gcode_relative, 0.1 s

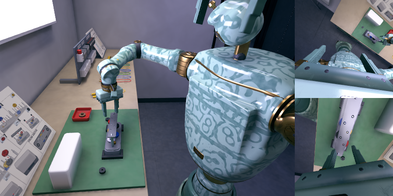R 411 -336 146, 1 0 -100, 98 18 1, 48. L 298 107 595, 17 0 -99, 0 -100 0, 110. Base. Camera 594 389 631, -40 -78 -48, -90 44 4

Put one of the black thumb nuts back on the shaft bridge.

T1 G91 G1 X-2.9 Y-20.9 Z-1.5 A0.0 B-0.2 C12.5 S38.1
